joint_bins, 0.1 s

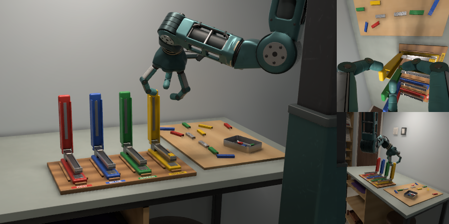R joints -42 -1 106 -51 -78 -106, 434 164 190, 34 0 -94, -82 49 -30, 46, tips 0 -32 136, 27 16 137, -27 16 137. Torso joints 836. Base. Camera -759 659 473, 89 -38 -25, -39 -92 3

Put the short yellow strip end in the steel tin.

125 126 129 127 127 130 67 128 131 128 124 126 127 132 126 127 128 128 128 128
